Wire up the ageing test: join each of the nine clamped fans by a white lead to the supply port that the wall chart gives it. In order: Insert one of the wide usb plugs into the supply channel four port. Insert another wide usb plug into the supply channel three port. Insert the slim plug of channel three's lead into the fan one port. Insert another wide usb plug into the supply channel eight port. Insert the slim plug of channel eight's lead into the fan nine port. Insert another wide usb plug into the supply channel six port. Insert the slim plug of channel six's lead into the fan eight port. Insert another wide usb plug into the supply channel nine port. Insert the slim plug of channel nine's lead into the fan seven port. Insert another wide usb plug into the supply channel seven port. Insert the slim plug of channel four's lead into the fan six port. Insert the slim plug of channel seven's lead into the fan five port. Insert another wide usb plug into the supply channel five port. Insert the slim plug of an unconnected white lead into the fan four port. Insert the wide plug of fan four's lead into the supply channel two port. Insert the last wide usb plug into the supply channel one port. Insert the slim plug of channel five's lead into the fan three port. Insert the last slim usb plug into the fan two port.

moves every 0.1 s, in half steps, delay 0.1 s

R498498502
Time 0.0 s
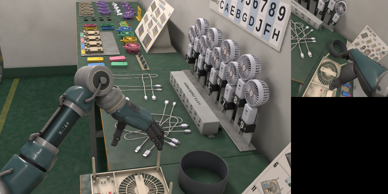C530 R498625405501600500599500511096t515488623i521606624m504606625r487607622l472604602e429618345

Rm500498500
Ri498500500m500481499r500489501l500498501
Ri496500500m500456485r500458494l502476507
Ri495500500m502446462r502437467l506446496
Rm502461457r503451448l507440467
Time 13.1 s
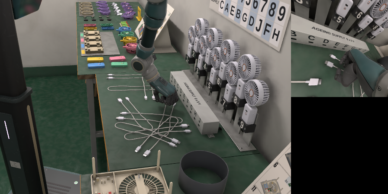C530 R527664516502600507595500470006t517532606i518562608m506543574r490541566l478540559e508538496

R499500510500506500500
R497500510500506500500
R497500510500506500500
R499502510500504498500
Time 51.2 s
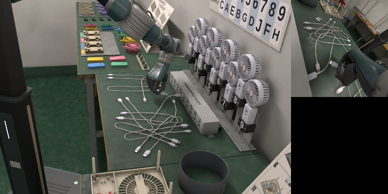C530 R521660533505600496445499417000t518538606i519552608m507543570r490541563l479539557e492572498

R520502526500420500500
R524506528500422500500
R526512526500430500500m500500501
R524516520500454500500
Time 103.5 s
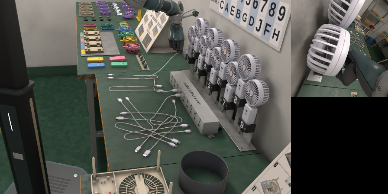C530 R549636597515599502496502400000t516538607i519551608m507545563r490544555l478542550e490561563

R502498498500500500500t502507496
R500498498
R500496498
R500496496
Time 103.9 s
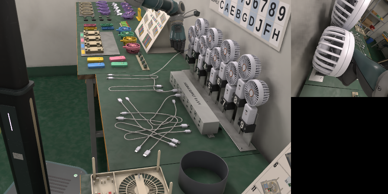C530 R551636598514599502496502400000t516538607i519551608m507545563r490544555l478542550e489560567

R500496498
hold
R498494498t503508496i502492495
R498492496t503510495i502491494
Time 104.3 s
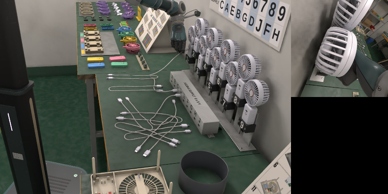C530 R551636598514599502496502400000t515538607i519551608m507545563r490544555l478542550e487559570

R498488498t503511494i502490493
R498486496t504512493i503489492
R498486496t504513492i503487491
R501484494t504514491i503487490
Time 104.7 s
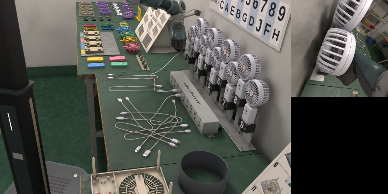C530 R551635599514599502496502400000t515539607i519551609m507545563r490544555l478542550e487558571

R502484494
R502484494
R502484494
R505486492
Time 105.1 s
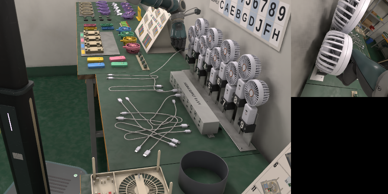C530 R551633599514599502496502400000t515539607i519551609m507545563r490544555l478542550e488558570

R505486490500500496500
R503488492501502488500
R503494492502502478500
R502498494504502474500
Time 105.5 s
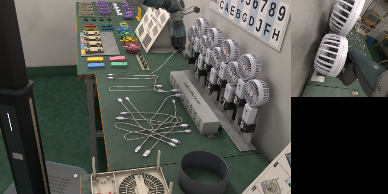C530 R551632598519598502496503400000t514539607i519551609m507545563r490544555l478542550e490559565

R501498494504502472500
R500496496502504472500
R502498496502504474500
hold
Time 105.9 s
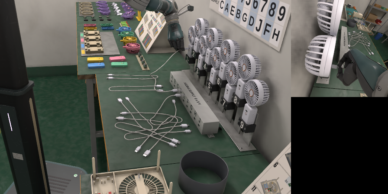C530 R552633598538593503495505400000t513539607i519551608m507545563r490544555l478542550e493561556

R502496496
hold
hold
R506494499500500498500t507520487i505482486r500499501l500500501
R510492499t508524482i506478481
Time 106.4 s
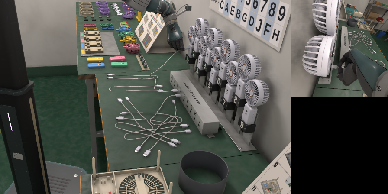C530 R552633598541591504495506400000t513539607i519551608m507545563r490544555l478542550e493562555

R514492501
R516492501t508524482i506478480r500500499
R518494502
R520494500
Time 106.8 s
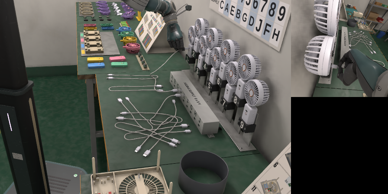C530 R552632598541591503495506400000t512539607i519551608m507545563r490543556l478542551e492562557

R520496500
R518496500
R512498501
hold
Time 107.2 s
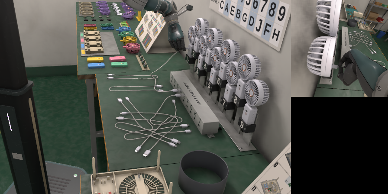C530 R553633598542591503495506400000t512540606i519552608m507545563r490543556l478542551e492562558

R512494503
R512494501
hold
hold
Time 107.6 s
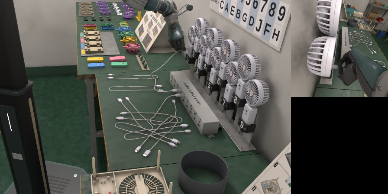C530 R553632598542591503495506400000t512540606i519552608m507545563r490543556l478542551e492562558

R504496500
R496496498t508516489i504485487m500500502r500499502l501499501
R494496498t506502497i500500496m500499504r500498506l501499503
Rt505491500i499512499m499499509r500497506l501497506
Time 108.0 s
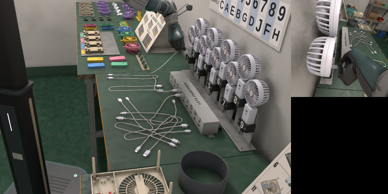C530 R553632598542591504495506400000t512540606i519551608m507545563r490542556l478542551e493562557

Rt505488501i498514500m500499505r500499507l501498506
R494492496t504488502i498513501
R490484495t502493501i499504501m500500502r500501503
R480474494t501499500m500500504l500500502
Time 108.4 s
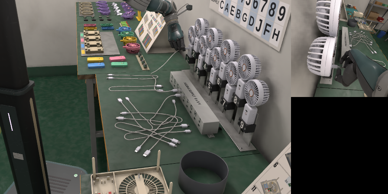C530 R553632599542591504495506400008t517531606i518564607m506544570r490540564l479539558e493561556

R455472488r500500501l500500501
R427478482
R404486476t499501500e518486449
R390492475t499503500i500497500e518482457
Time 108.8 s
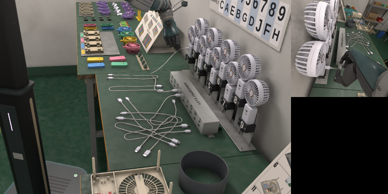C530 R545627596542591504495506400012t518528607i517566608m507544574r490540566l479539560e497560547

R382498474t500502499i501497499e511490465
R384500474t501510496i502490495m500500498r500500498l500500498e508492477
R406500478t500501500i500499500m500500501r499500500l501500500e505492486
R431500482t501505498i501495498m500500499r500500499l500500499
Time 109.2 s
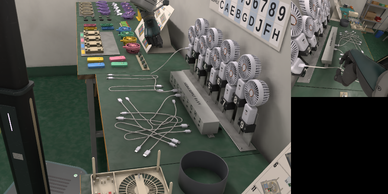C530 R521626591543590504496507400005t518532605i518561606m507544573r490540566l479539559e499557539

R463500491t499497502i499503502m500500501r500500501l500500501
R484500497
hold
hold
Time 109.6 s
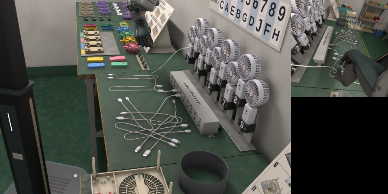C530 R512627589542591504495506400004t517533606i518560607m507543574r490540566l479539559e500557538

hold
hold
R498498500
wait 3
B497499500
B489495500
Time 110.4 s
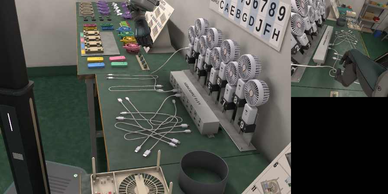C530 R512627589542591504495506400006t517532606i518561607m507544574r490540566l479539559e500557538

B477489500
B465483499
B455478499
B448474499
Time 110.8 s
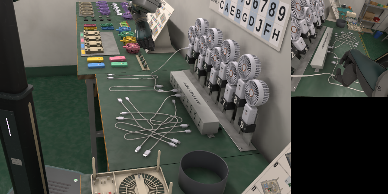C530 R514627581542591503495506400006t517532606i518561607m507544574r490540566l479539559e502557528

B444472499
B443472499
B445473499
B449475499
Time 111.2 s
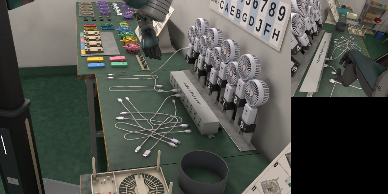C530 R521627554542591504495506400006t517532606i518561607m507544574r490540566l479539559e508557503

B455478499
R498500502 B463482500
B474487500
B486493500
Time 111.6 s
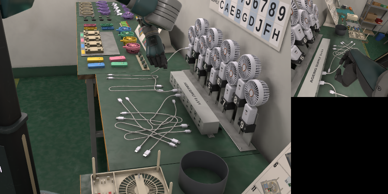C530 R526627530542591504495507400006t517532606i518561607m507544574r490540566l479539559e513557482

hold
hold
hold
hold
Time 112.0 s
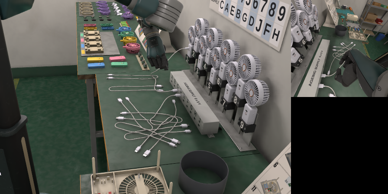C530 R526627529542591503495506400006t517532606i518561607m507544574r490540566l479539559e514557478

hold
hold
hold
hold
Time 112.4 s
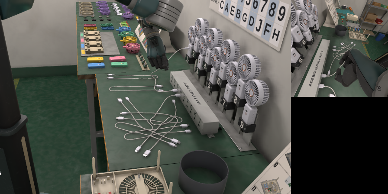C530 R527627528542591503494506400006t517532606i518561607m507544574r490540566l479539559e514557478

hold
R486500473500498502500
R477506444499494508500
R491528411497486516500
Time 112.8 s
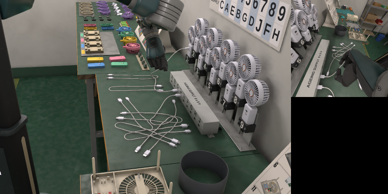C530 R525627525541591504496506400006t517532606i518561607m507544574r490540566l479539559e515556476

R515552391496480522500
R532566384496478526500
R537570389494478526500
R539570393492478523500
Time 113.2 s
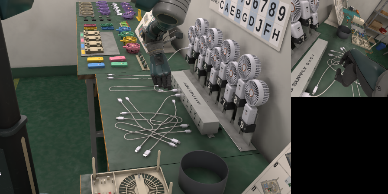C530 R529639503525597506509503400006t517532606i518561607m507544574r490540566l479539559e518547462

R537570397492480523500
R531570412494482520500
R524568432495486514500
R511558461495492508500
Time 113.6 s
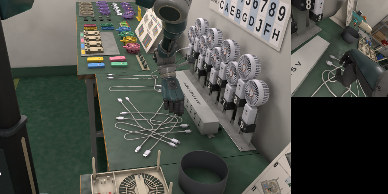C530 R536655483509600503523501403006t517532606i518561607m507544574r490540566l479539559e518543456

R501542486
R496524498
hold
hold
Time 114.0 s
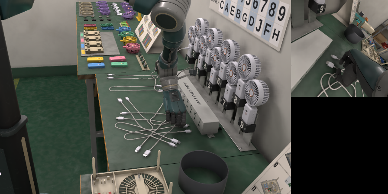C530 R537663479507600502526500403006t517532606i518561607m507544574r490540566l479539559e517549457

hold
R500498502
R504500504
R504502504
R504502502500498500500
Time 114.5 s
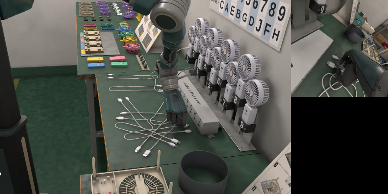C530 R538663480507600502525500403006t517532606i518561607m507544574r490540566l479539559e517549457

R506500502
R506500504
R506502504502498498500
R506502504
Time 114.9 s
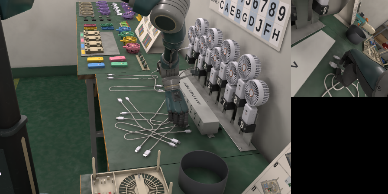C530 R539664481507600502526500404006t517532606i518561607m507544574r490540566l479539559e516550458

R502504500500498500500
R498506498
R497506494
R495506492
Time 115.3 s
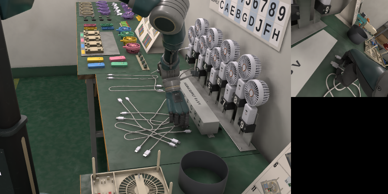C530 R540665481507600502528500404006t517532606i518561607m507544574r490540566l479539559e516551458

R495508492
R495508494
R495506494
R495506494
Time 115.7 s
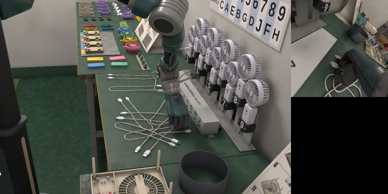C530 R539667480507600502528500404006t517532606i518561607m507544574r490540566l479539559e516552458

R497506494
R496506496
R495506494t501500500
R498498500i500501501
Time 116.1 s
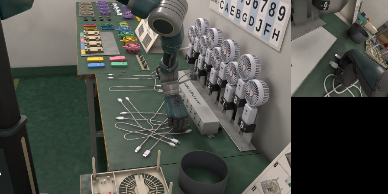C530 R539668479507600502528500404006t517532607i518561607m507544574r490540566l479539559e515553458

hold
Ri500502501
Ri500501500
hold
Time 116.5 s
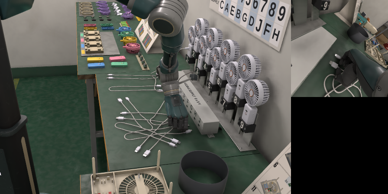C530 R539668479507600502528500404006t518532606i518562608m507544574r490540566l479539559e516553458

hold
R498500500t499500500
R498502500t500503500i500498500
Rt500505500i500495500
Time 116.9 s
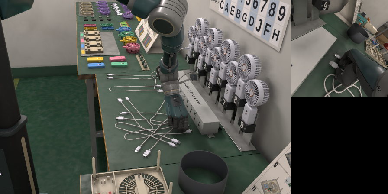C530 R539668479507600502528500404006t518532606i518562608m507544574r490540566l479539559e516553458

hold
Ri501495500
Ri501495500
Rt500502500i501495500
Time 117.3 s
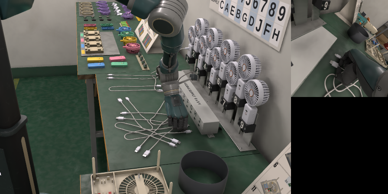C530 R539668479507600502528500404000t518536607i519556608m507544574r490540566l479539559e515553458

Rt500502500i501495500
Rt500498500i500499500
Rt501509494i502490494m500500499r500500499l500500499
Rt503520487i504482486m500500497r500500497l501500497
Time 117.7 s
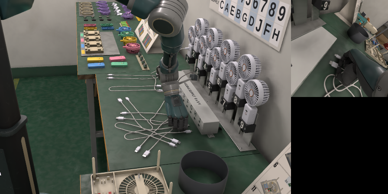C530 R539668479507600502528500404000t518536607i519553608m507544574r490540566l479539559e515553458

R498498500t504526482i506478481
R498490500m500500497r500500497l501501497
R498482498t503522485i505480484m500500497r500500497
R498478498t503519488i504482487m500500497r500500497l500500498
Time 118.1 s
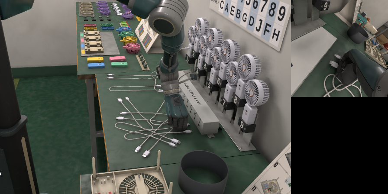C530 R539667479507600502528500404000t518539605i519551607m507544570r490540562l479540556e516553458

R498476500t502517490i503484489m500500497r500500497l500500498
R498474500t502515491i503486490m500500497r500501498
R496476500t501512493i502488492l500501499
R498484498t501509495i502491494m499500500l500501500
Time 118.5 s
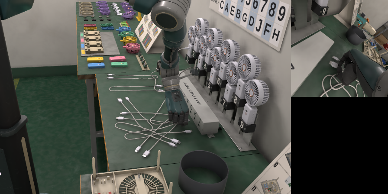C530 R539662479507600502528500404000t518539606i519551608m507544566r490541559l479540554e517548457

Rt501506497i501493496m499500502r500501501l500500501
Rt501504498i501495497m500500503r500500502l500500502
R498498500m500500503r500500503l500499502
R498498502498502500500m500500503l501499502
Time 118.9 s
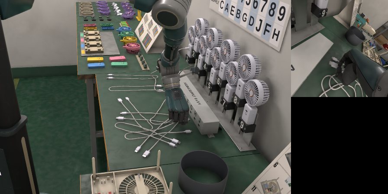C530 R539661479507600502528500404000t517538606i519552609m506543568r490541561l478540555e517547456

R497496508496508498500
R499496516492514497500
R504504524486520497500
R509512531482524496500
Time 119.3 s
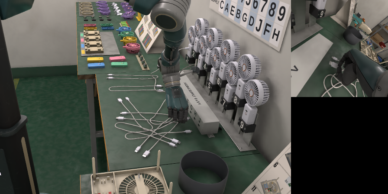C530 R539660481508600497521496402000t517538606i519552609m506543570r490541562l479539556e517549458

R510516525488518499500
R507516511
hold
R498502496500500498500
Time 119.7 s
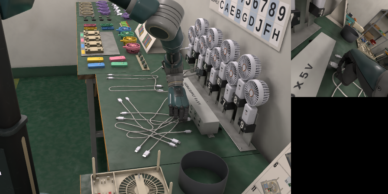C530 R542664485508599489510488401000t517538606i519552609m506543570r490541562l479539556e514559464

hold
hold
R502498504500498496500
R505496506503496492500
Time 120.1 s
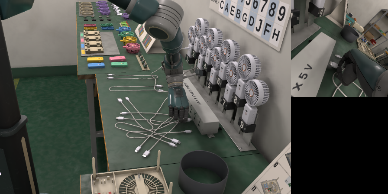C530 R542664485509599489510488401000t517538606i519552609m506543570r490541562l479539556e513559465

R506496504
R504498500
R504500500
hold
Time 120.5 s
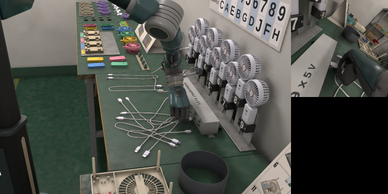C530 R543664486512599490511489401000t517538606i519552609m506543570r490541562l479539556e514559465

R502498500
R504498500
R504498500
R502498502
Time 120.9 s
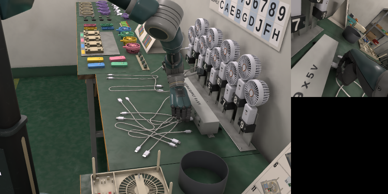C530 R545664486512599490512489401000t517538606i519552609m506543570r490541562l479539556e513559465

R506498502
R508498501
hold
hold
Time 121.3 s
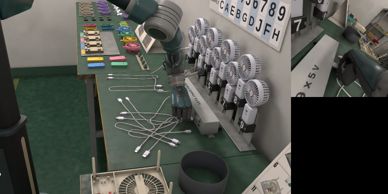C530 R545664487512599490511489401000t517538606i519552609m506543570r490541562l479539556e513560466

R506498502
R510498503
R514496503
R518494506
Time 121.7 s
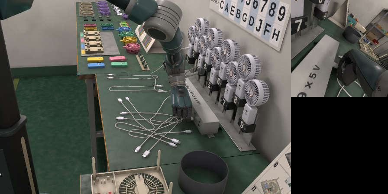C530 R545664487512599490512489401000t517538606i519552609m506543570r490541562l479539556e513560466

R518494506
R520496506
hold
R522498504t502506497i501492495
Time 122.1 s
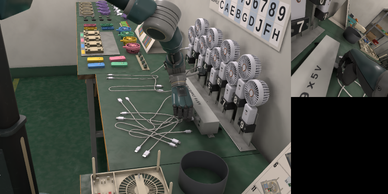C530 R546664487511599490511489401000t516539606i519553609m506543570r490541562l479539556e513561467

R522498506
R522496506t503507496i502491494m500500499
R522494506
R524494506t503507496i502489494r500500499l500501499
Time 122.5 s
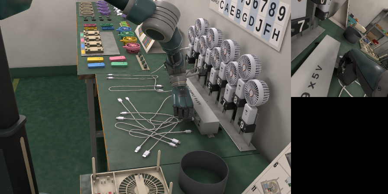C530 R546664487511599490511489401000t516539606i519553609m506543570r490541562l479539556e512561467

hold
Rt503509495i502488493
hold
R518494506t503510494i502487492m500500499
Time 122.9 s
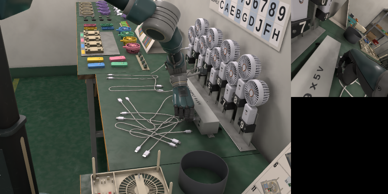C530 R547664487511599490511489401000t516539606i519553609m506543569r490541561l479540555e513561467

hold
R500500502500500500500i503487491r499500499
R498498502t503506496i502493494m500500501r499500500
R498496502500500500500t502497499i500504497m500500502r500500502l500500502
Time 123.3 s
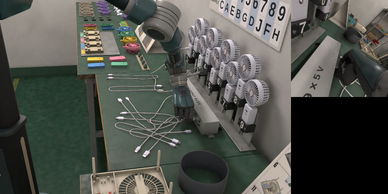C530 R547664487512599490511489401000t516540606i519553609m506543569r490541561l479540555e513561467

R498494502t501490501i498511499m500500505r500501503l500500503
Rt501488502i498512500r500500502l500500502
Rt501489503i498510501r500500502l500500502
R496496498t500496500i499503500m500500501
